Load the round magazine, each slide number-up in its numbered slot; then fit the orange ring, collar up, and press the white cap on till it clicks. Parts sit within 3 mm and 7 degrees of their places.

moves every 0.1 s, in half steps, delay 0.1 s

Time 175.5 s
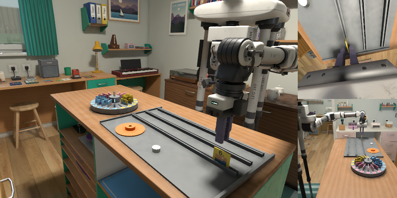C517 R551563365500600500580500559014e622511421

hold
hold
hold
R499516501
R499532501
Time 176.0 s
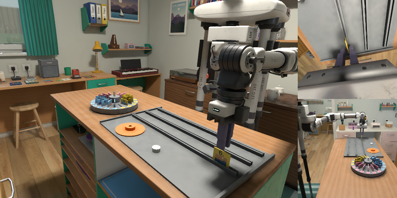C517 R551566365500600500580500560014e622512420

R499536501
R500526500
R500514500
hold
hold
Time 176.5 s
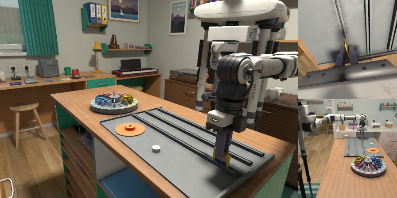C517 R551572365500600500580500560014e623515420

R500500500500500500486
hold
hold
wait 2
R500496500
R500490500
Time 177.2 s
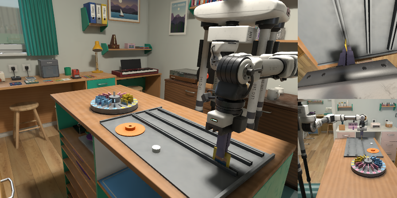C517 R551572365500600500580500560002e623514420

R500474500
R499458501
R492432509
R485416522
R466416543
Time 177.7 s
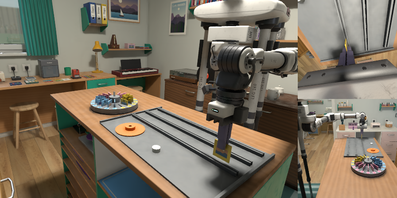C517 R550562366500600500580500560002e622508421

R449430566500502500500
R436454581e480480499
R430472589501504501500
R428488594
R427496595
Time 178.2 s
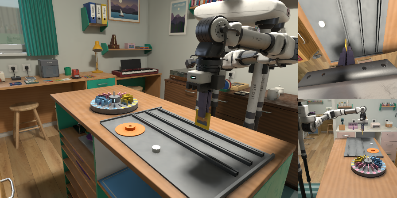C517 R536548384500600499582500558002e618502421

R427500595501502499500
R425500596501504499500
R427500595
R427500595501504501500
R427500595
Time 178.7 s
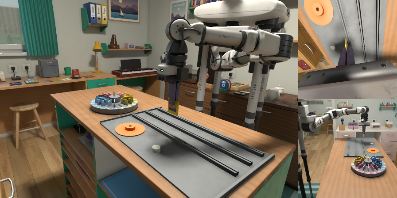C517 R518548408501600500583499556002e606500420

R427500595501504501500
R427500595
R427500595500504500500
R427500595
R427500595500504500500
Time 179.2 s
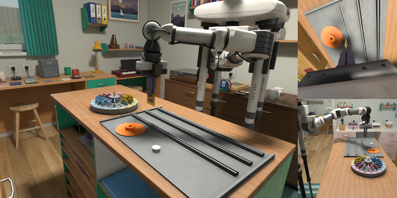C517 R500548432501600500584500554002e587498421

R427500595
R427500595501502501500
R427502595501502501500
R428504594501504501500
R428508594
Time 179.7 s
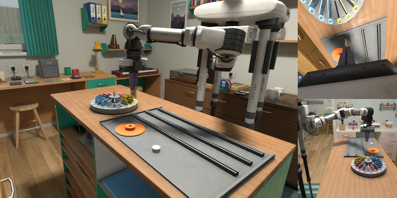C517 R481548456500600500586500552002e565497428

R432516590
R442528576
R457542557
R474554531
R489558512
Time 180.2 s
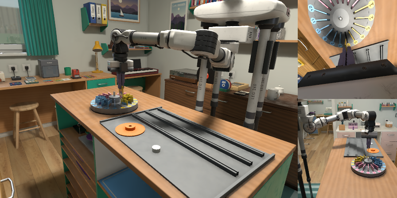C517 R467555474500600500586500551002e549500436

R499548501
R503532500
R501516499
hold
hold
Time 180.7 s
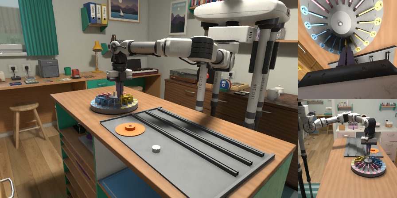C517 R467564475500600500586500551002e549504435

hold
R499504501
R499512501
R499518501
R500522500
R500522500500502500500
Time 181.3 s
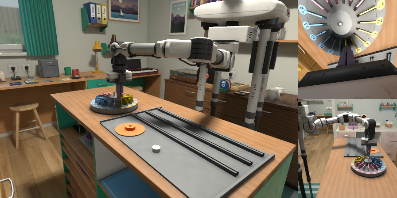C517 R466566475500600500586500551002e548505435

R500522500
R500518500
R500516500
hold
hold
